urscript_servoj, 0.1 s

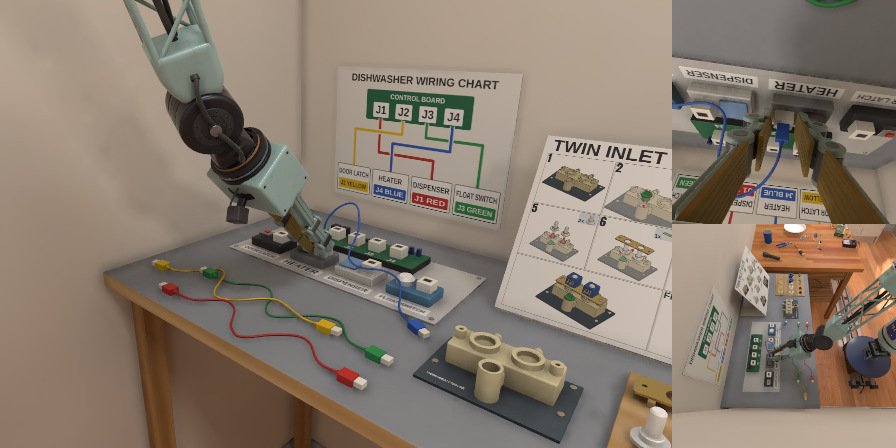R joints -17 50 101 44 -17 -29, 1016 224 56, 67 -1 -74, 2 100 0, 31. Torso joints 151. Base. Camera 379 -294 379, 76 56 -33, 60 -80 3
servoj([-0.2922, 0.8789, 1.7698, 0.7596, -0.3039, -0.5048])
rq_move(210)
set_torso([0.151])
set_base([0.000, 0.000, 0.0000])

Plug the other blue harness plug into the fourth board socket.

servoj([-0.2914, 0.8738, 1.7737, 0.7570, -0.3017, -0.5028])
